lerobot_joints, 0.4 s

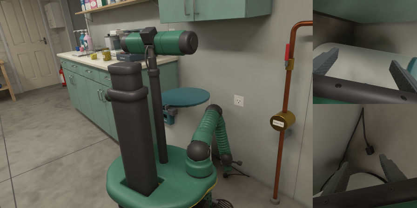R joints -12 70 -14 115 -22 -48 96, 541 -161 207, 62 19 -76, -66 -39 -64, 62. L joints 67 -2 -7 126 61 62 -38, 345 470 641, 78 -7 -62, 57 -31 76, 110. Torso joints 134. Base. Camera -751 -650 1260, 71 60 -36, 61 -79 -11
{"right_j1.pos": -12.3, "right_j2.pos": 69.6, "right_j3.pos": -14.0, "right_j4.pos": 115.5, "right_j5.pos": -21.6, "right_j6.pos": -48.4, "right_j7.pos": 95.7, "right_grip.pos": 57, "left_j1.pos": 67.0, "left_j2.pos": -2.3, "left_j3.pos": -7.5, "left_j4.pos": 126.1, "left_j5.pos": 60.6, "left_j6.pos": 62.2, "left_j7.pos": -38.0, "left_grip.pos": 100, "t1.pos": 134.1, "forward.pos": 0.0, "left.pos": 0.0, "turn_left.pos": 0.0}

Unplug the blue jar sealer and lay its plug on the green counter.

{"right_j1.pos": -12.0, "right_j2.pos": 67.6, "right_j3.pos": -14.5, "right_j4.pos": 118.0, "right_j5.pos": -22.7, "right_j6.pos": -49.0, "right_j7.pos": 95.8, "right_grip.pos": 57, "left_j1.pos": 67.0, "left_j2.pos": -2.4, "left_j3.pos": -7.5, "left_j4.pos": 125.9, "left_j5.pos": 60.5, "left_j6.pos": 62.3, "left_j7.pos": -37.7, "left_grip.pos": 100, "t1.pos": 132.7, "forward.pos": -0.2, "left.pos": 0.0, "turn_left.pos": 0.0}
